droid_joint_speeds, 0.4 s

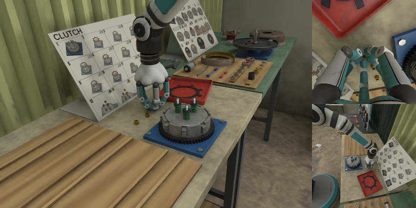R joints 8 66 66 0 48 -109, 722 -97 16, 0 0 -100, -18 98 0, 10, tips 0 -12 146, 13 -4 146, 8 12 146, -8 10 147, -11 -4 146. Torso joints 733. Camera 331 532 398, 46 -76 -45, -87 -49 -6

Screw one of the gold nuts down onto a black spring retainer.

[-0.01, -0.16, 0.14, 0.00, 0.03, -0.12, 1.00, 0.000, -0.006, 0.004, 0.006, -0.002, 0.007, 0.005, 0.006, 0.005, -0.003, 0.008, 0.007, -0.010, -0.002, 0.006, 0.000]
